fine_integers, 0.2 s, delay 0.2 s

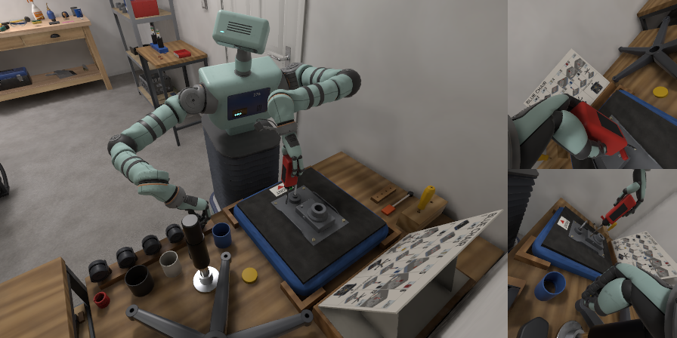R 537 -335 190, 0 0 -100, 34 94 0, 0, tips 10 36 103, 18 41 105, 3 42 105. L 553 -33 298, -3 -3 -100, -100 -9 3, 36, tips 7 -14 104, 18 -62 106, 4 -64 106. Base. Camera 1110 -380 839, -72 29 -64, 40 92 -3
53684,-33462,18998,5384,30922,22,0,1002,3580,10277,1804,4119,10501,286,4202,10509,55264,-3346,29782,22923,-20856,-53,3571,651,-1449,10410,1802,-6156,10578,358,-6404,10602,0,0,0

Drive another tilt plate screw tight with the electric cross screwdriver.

53640,-33474,19013,5383,30924,5,20,933,3701,10229,1810,3921,10475,314,4173,10422,60831,-723,29241,19637,-24116,232,2046,1051,-4649,9410,1769,-4061,9964,359,-5101,10203,-10,8,0
